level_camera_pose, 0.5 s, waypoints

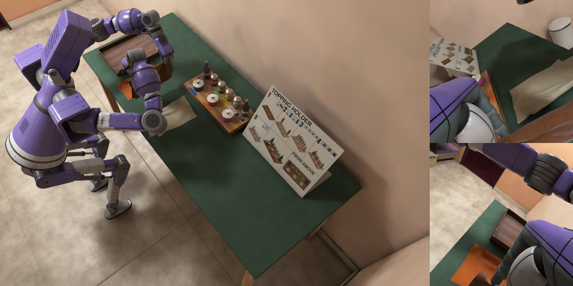R -418 1180 1107, 0 100 1, -61 -1 79, 0, tips 15 27 124, 19 40 122, 6 45 63, -10 44 55. L -257 1189 1202, 1 100 -1, -61 1 79, 1, tips 15 -27 124, 18 -41 122, 6 -45 63, -10 -43 56. Base. Camera 1367, -1 85 52, 100 1 0
R396795527500600501439499579000t500500500i500500500m500500500r500500500 L436797551501600499439501579001t500500500i500500500m500500500r500500500 B500500500

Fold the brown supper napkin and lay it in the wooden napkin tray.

Rt501506499i501497498 L436797551501600499439501579000t501493499i501503499 B503576499
